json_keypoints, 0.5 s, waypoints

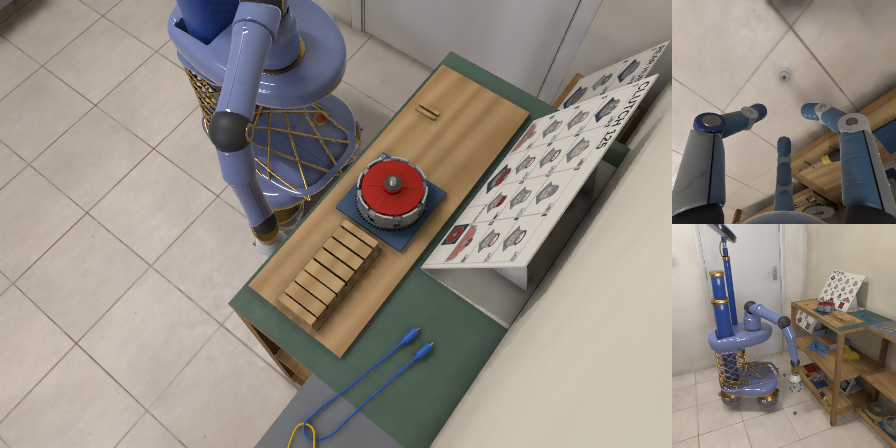R 277 -341 255, -1 0 -100, 97 25 -1, 46, tips 0 -31 146, 27 15 147, -27 16 146. Base. Camera 870 -659 1838, -29 29 -91, 78 63 -5
{"arm": {"points": [278.1, -340.6, 374.8, 244.9, -349.3, 255.3, 308.4, -332.7, 254.4], "thumb": [0.0, -30.7, 146.1], "index": [26.8, 15.2, 146.7], "middle": [-26.7, 15.6, 146.5]}, "base": [0.0, 0.0, 0.000]}

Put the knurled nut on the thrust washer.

{"arm": {"points": [278.3, -340.7, 254.1, 244.9, -349.5, 134.6, 308.7, -332.8, 133.7], "thumb": [0.0, -30.8, 146.1], "middle": [-27.3, 15.5, 146.4]}, "base": [0.0, 0.1, 0.000]}
